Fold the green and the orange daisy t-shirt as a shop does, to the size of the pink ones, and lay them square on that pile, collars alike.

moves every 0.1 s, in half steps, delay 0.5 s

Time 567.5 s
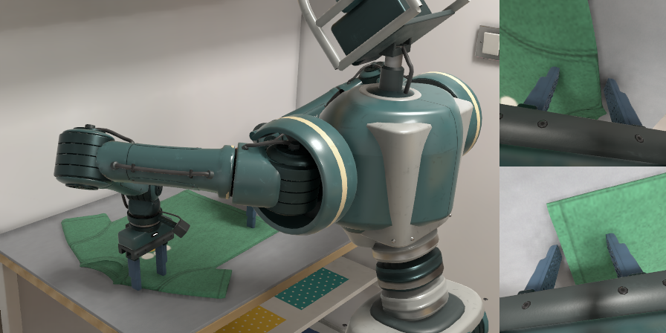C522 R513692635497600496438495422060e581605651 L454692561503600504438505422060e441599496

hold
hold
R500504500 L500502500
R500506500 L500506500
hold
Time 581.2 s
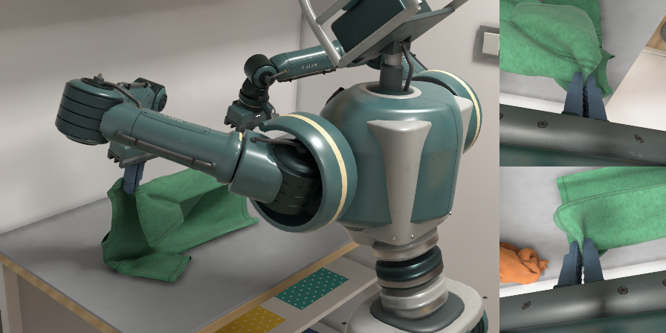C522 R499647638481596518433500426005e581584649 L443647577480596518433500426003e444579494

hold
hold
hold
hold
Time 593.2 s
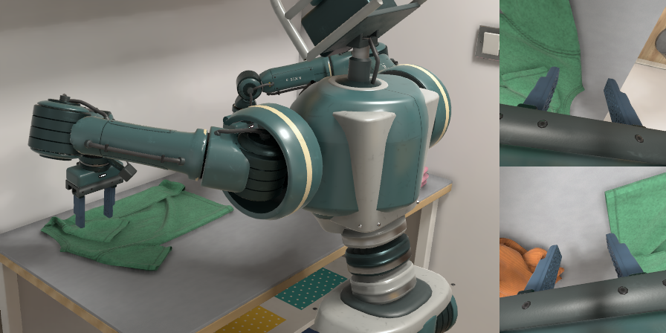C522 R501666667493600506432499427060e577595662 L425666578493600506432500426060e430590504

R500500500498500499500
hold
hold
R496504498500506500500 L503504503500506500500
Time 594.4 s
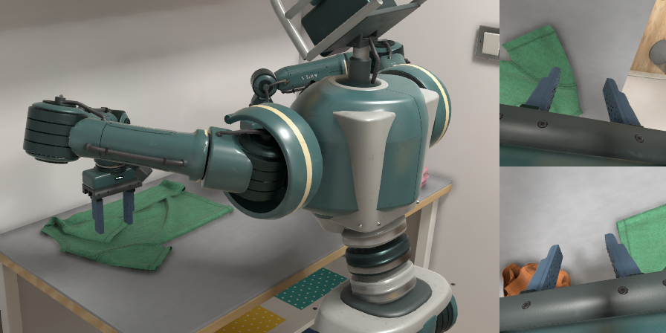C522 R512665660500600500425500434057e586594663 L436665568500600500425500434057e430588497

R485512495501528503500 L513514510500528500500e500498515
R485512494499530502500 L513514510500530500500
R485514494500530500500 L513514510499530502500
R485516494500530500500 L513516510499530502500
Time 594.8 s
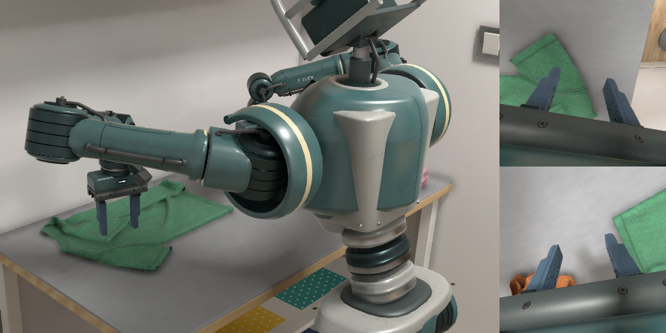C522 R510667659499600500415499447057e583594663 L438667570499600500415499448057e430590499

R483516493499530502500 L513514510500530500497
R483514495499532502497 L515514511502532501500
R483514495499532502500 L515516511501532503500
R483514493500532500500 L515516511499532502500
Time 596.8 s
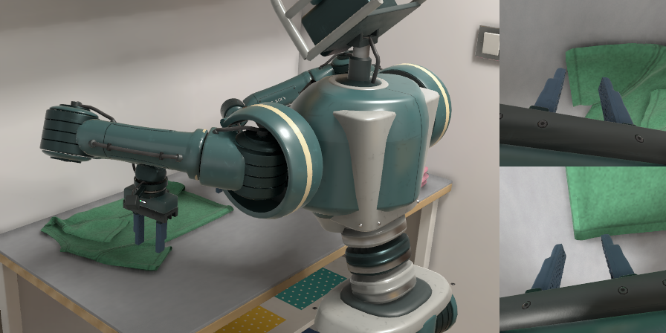C522 R493682653497600503416496554048e565601660 L452682581496600503416496554045e430596516

R500524500 L500524500
R500530500 L500528500
R500532500 L500530500
R500530500 L500530500
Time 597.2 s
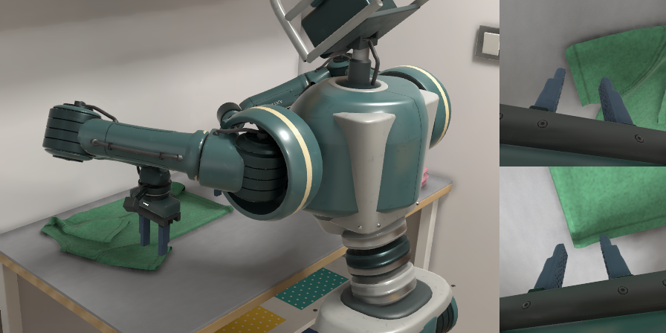C522 R491684652496600504425495566044e563602660 L454684582496600504425495566045e431596518

R502526501 L500526500
R500514500 L500514500
L500506500500500500497
L500508500500500500496
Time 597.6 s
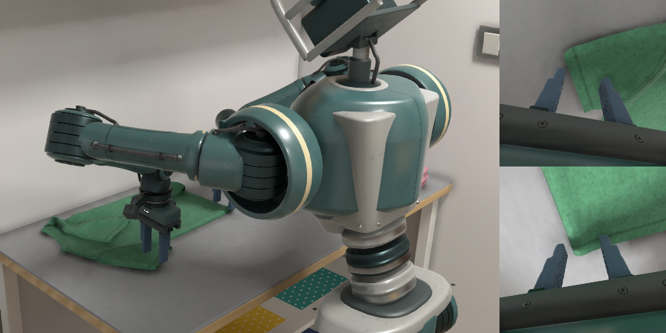C522 R490689652497600504426495568044e561604659 L454689583496600503426495568045e431599520

L500506500500500500490
hold
L495506502502500501509
hold
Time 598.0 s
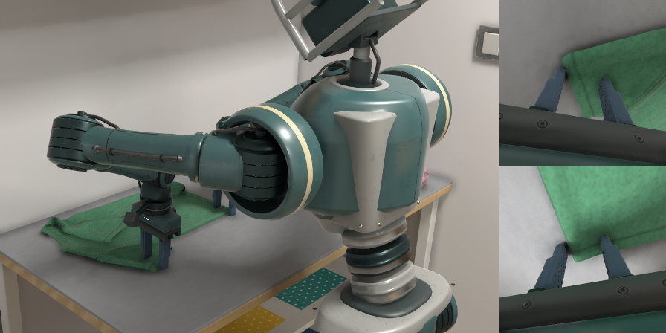C522 R491692652496600504426495567044e560607659 L454693583496600503426495567045e431601521

hold
hold
hold
R497504503499500502493 L496504505502500501492
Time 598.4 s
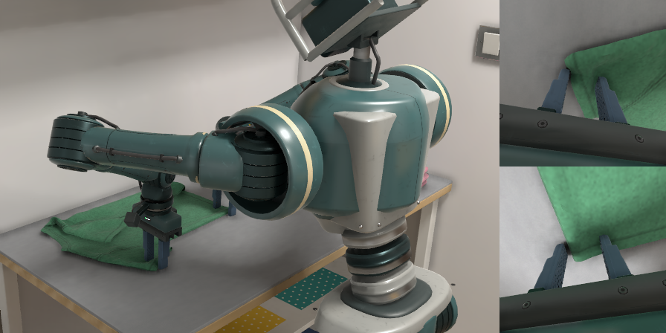C522 R491692652497600504426495567044e560607659 L455693582497600503426496568035e431602521

R494504504499500502486 L493504506502500501490
R492504508 L490504509501500503490
R493504506500500500490 L492504508499500502490
R493504506 L491504507500500500490
R494504504501500498490 L493504506500500500490
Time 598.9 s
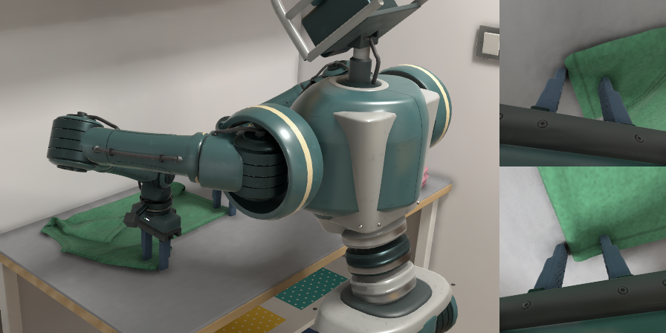C522 R491692652497600504426495567044e560607659 L455693583497600503426495568044e431602521

R493504506 L493504506500500500500
R496506505498500499492 L496504505498500499492
R493506506498500499493 L493504506500500500492
R495506507 L494506504
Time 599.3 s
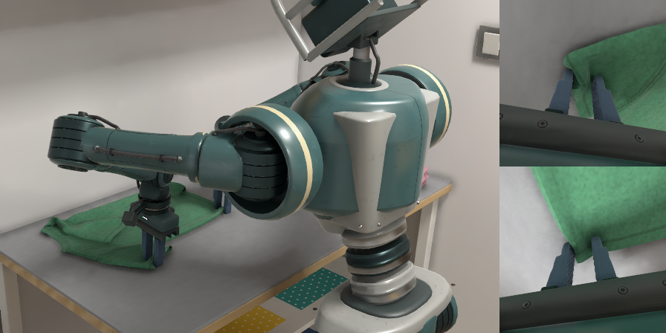C522 R489692653496600504427494568023e560607659 L453693584496600503427494568023e431602521

R495506507500500500500 L494506504
hold
L497506501498500499495
hold
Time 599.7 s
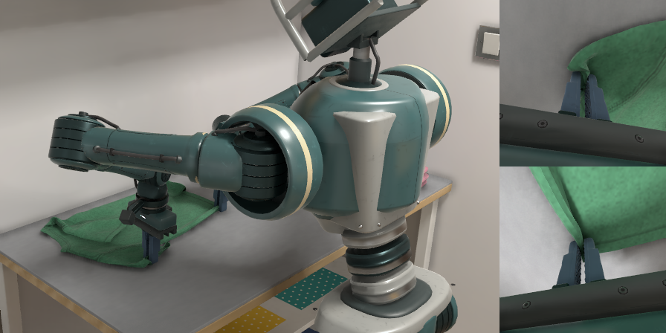C522 R488692655496600504427495568006e558607658 L452693585496600504427494568006e432602522

L497506501500500500500
hold
hold
R505500498498500499500 L503500493497500497500
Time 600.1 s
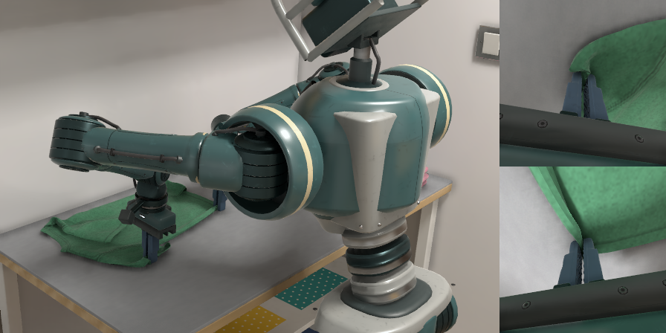C522 R487692655496600503427495568005e558608658 L451693586496600504427494568004e432602522

R512492492497500497500 L510492487495500496500
R516488487496500494500 L513488484495500496500
R519484486496500494500 L516484483496500494500e497486497
R521490483 L519490482
R525498478498500499500 L523498477
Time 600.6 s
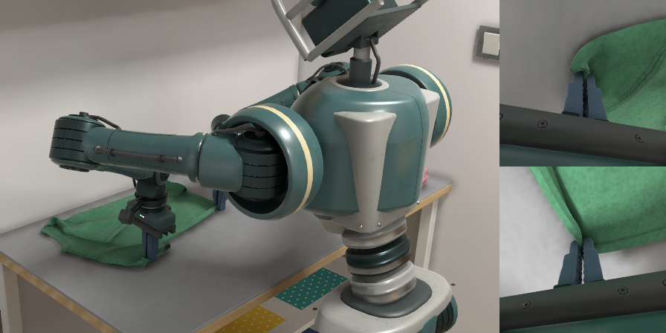C522 R487692655496600503427495568005e558608658 L451693586496600504427495568003e432602522

R532502470 L531502470498500499500
R538498467 L534500467
R542498464 L539500465
R543500462 L541500461
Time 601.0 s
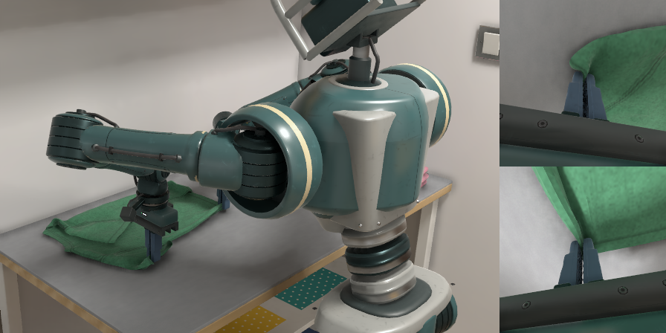C522 R491690652500600501426499568004e559606659 L454690583500600501426499568003e431601521

R546500459 L542500457
R549500458 L545502456
R549500458 L544502458498500499500
R546502459e522492505 L542500459e497500497
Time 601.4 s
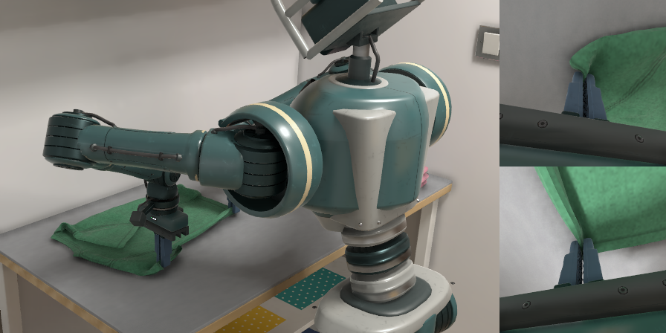C522 R498690646500600500426500568004e564605660 L461690576500600500426500568003e431600518

R543502462 L538500462e500496500
R538500467 L537500466
R532498470 L532500470
R528500475 L526502476
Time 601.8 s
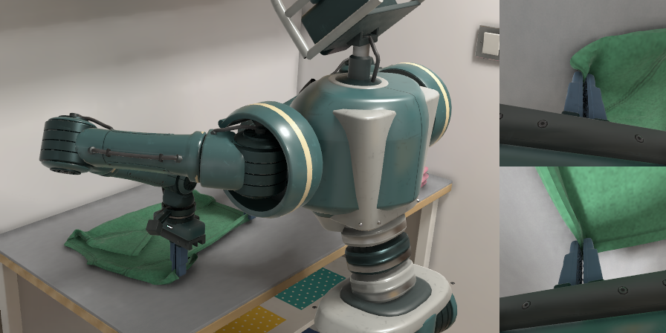C522 R508690637500600500426499568004e571604662 L470691567500600500426500568003e430600515

R515500485 L513500486
L504500495
R500502500
hold
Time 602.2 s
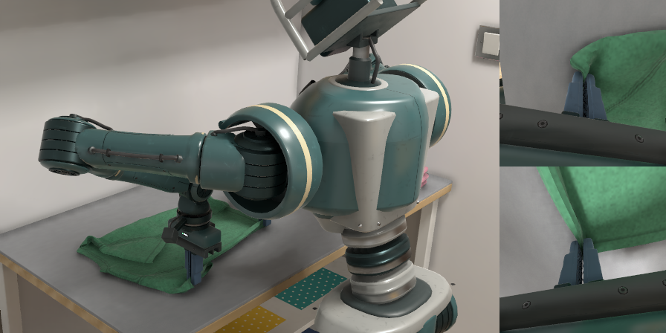C522 R517690629500600501426499568004e575603662 L478690559500600500426500568003e430600514

hold
hold
R499492502497500497500 L499486502499500497500
R499486502494500493500 L498470504495500496500
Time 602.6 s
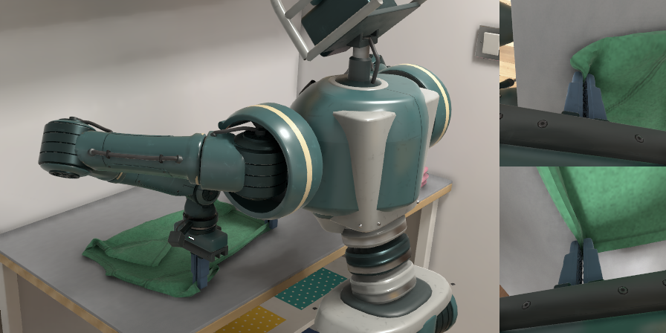C522 R520690626500600500426500568004e577603662 L481691557500600500426500568003e430602514

R498482504492500492500 L495462507493500495500
R497480503492500492500 L489460510494500493500
R494480504493500491500 L483460514494500493500
R493480506491500490500 L478460521494500493500
R492480509491500490500 L472460529492500492500
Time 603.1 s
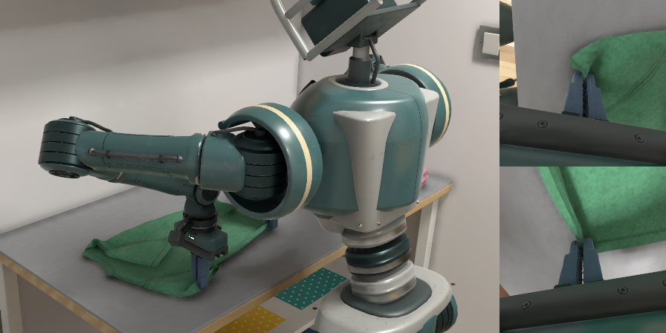C522 R520689627501600499426501568004e577603662 L481689557501600500426501568003e430601513

R489482510490500489500 L465462535492500492500
R486484512490500489500 L459466539492500492500e504482511
R486486513490500489500 L455472544492500492500e503488514
R485490515490500489500 L450480550492500492500e503498523
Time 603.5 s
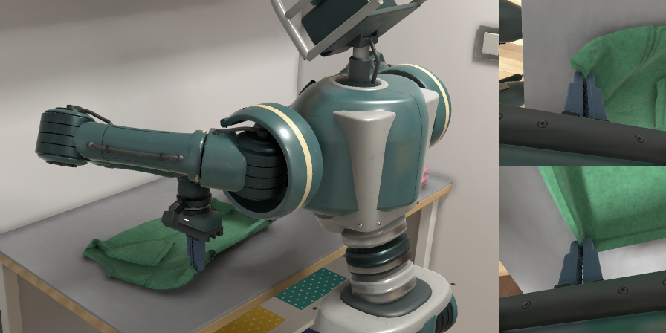C522 R519685627507600494427509567004e576601662 L479681559505600495427507567003e430595511

R486494513490500487500 L447490551492500492500e504506530
R486500513490500487500 L445498552493500491500e506508535
R486502513490500489500 L445504550493500491500
R488506512490500489500 L448512549492500492500
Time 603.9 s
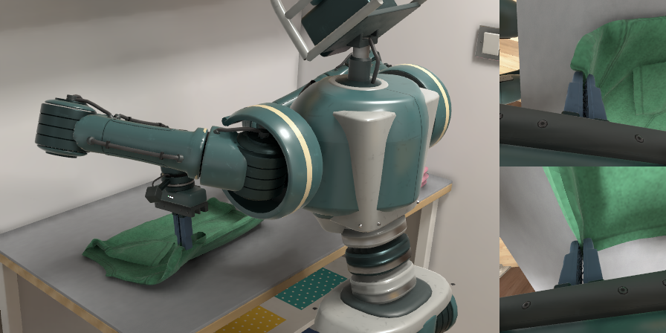C522 R517681629515598486428520566004e573600662 L471673566511599490427515567003e430591512

R489510510490500489500 L452520547494500493500
R492514509490500489500 L458528541494500493500
R493514506491500490500 L463532536494500493500
R495516502491500490500 L469534530493500495500
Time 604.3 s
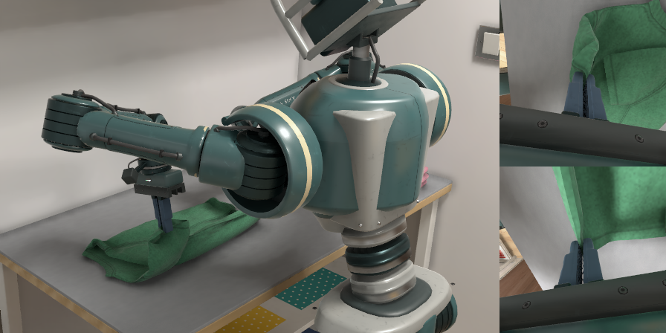C522 R513679632524595479430532564004e568601661 L460670577517597484428524566003e431592518

R497518501491500490500 L474536526493500495500
R499520502491500492500 L480538520493500495500
R502518501492500492500 L486536513494500493500
R503516499494500493500 L492534508496500494500e517524527
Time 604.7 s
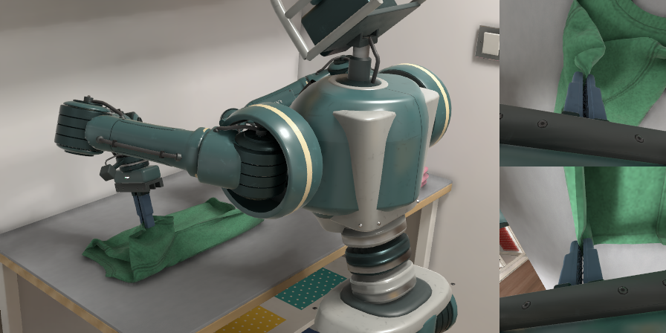C522 R511681635532590471433543561004e563604660 L450674587523595479430532564003e434598528

R503514497494500493500 L497530503497500497500
L499518502498500499500
R501504498499500497500
L500500500
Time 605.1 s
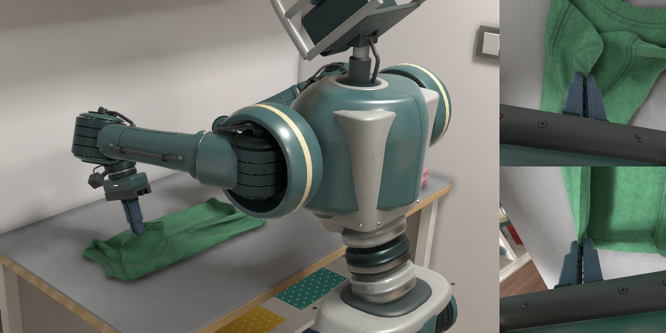C522 R510685635538585465437552558004e558608658 L444682593528592474432538563003e438606537

hold
hold
R498502504508500508500 L500500500505500504500
R492504508516500518512 L497500501510500511513
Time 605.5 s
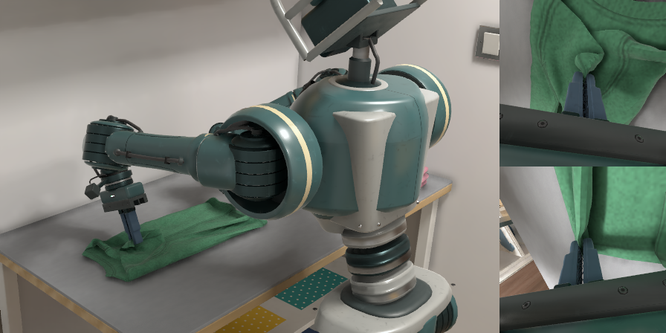C522 R511688635542582461440557556004e556611657 L443688594531591472433542562003e441610542

R490504509522500525500e525472513 L494502504514500517500
R490504509524500526521 L491504507517498521518
R492504509524500526500 L489502510520500520500
R492502509525500528512 L489500510520500520515
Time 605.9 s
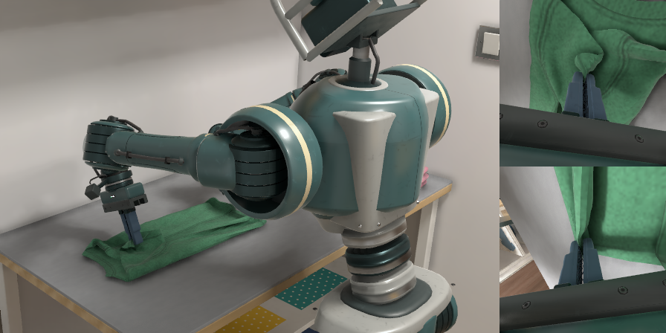C522 R511688634542582461440557555004e555612657 L443688594531591472433542562003e441610542

R489500510525500528500 L488498512519500521500e490476478
R489500510523500527500 L486500513517500521500e494476489
R484500513522500525500 L482500516516500518500
R480500515521500522500 L479500517513500514500
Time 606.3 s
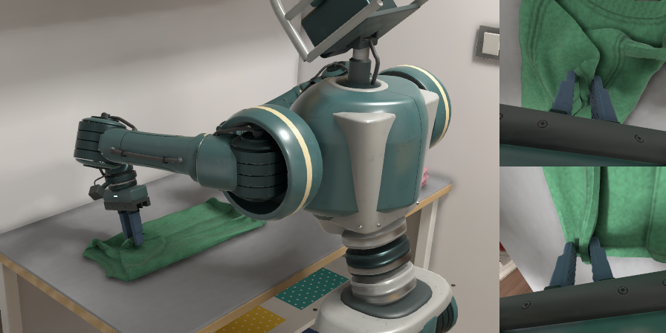C522 R509689636529592474432538563023e561607659 L442688595520596481429528565025e438607536

R478498521514500517500 L476498520510500511500
R478498521507500509500 L475498522506500507500
R480492520 L478492521
R485482515502500501503 L481482518502500501500
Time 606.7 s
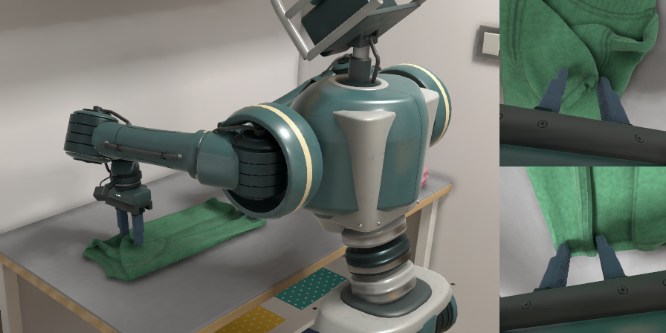C522 R507689638509599492427512567035e567602661 L439688598505600495427507568040e435602532

R503468514501500498500 L488472502500500500500
R524460515499500497500 L494462478498500499503
R543452521 L498454460499500497500
R552444525497500497503 L497446451497500497500e484462447
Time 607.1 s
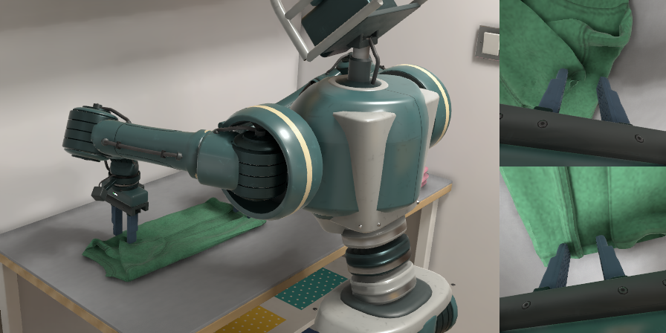C522 R502689642496600503427495568035e569602661 L434688602496600503427495568040e435601532

R556438526497500497500 L497442446497500497500e486458446
R558438527497500497500 L497442446497500497500e489462445
R552444525497500497500 L497448451497500497500e492470453
R543454521497500497500 L499454458497500497500
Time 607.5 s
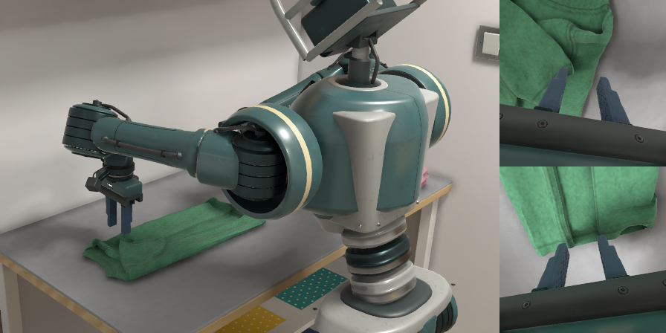C522 R503683646497600504427495568038e571599662 L431682602496600503427495568043e435599531

R529470515 L499470473
R511488505499500497503 L500490489498500499500
R502498501
R500502500500500500500
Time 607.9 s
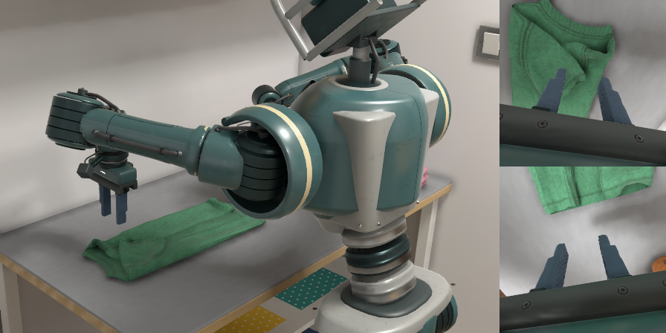C522 R515670651498600502426498568041e586593662 L431670591499600502427498568043e431591519

hold
hold
hold
B500499500
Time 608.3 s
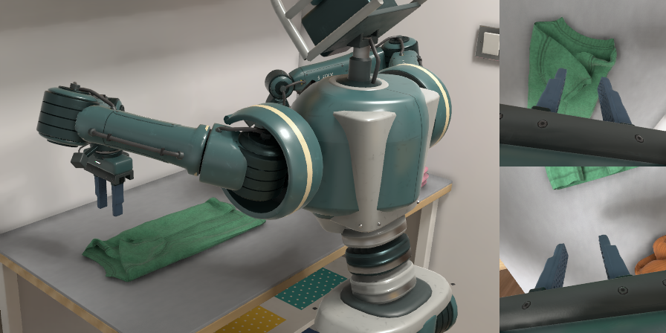C522 R521663654500600500426500568045e594591662 L431663585500600501427499568043e431587513

B500495500
B500489500
B500482500
B499476500
B499471500
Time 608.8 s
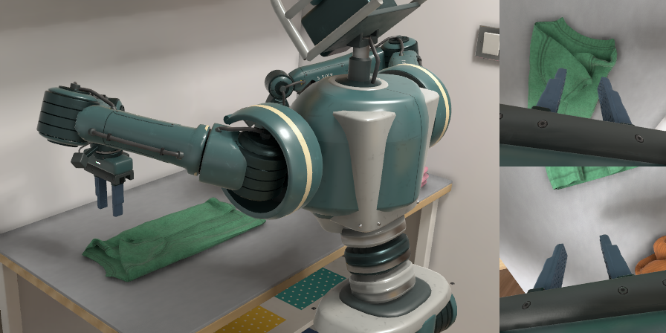C522 R521664654500600500426500568044e594591662 L431664585500600500426500568043e431588513

R500500500 B500468500
B500466500
B500466500
B500469499
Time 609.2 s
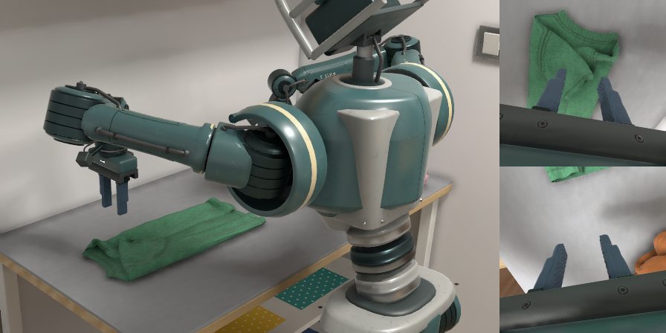C522 R524663657500600500426500568044e597591665 L433664588500600500427500568043e434588516

B500473499
B500477500
B500483500
B500490500
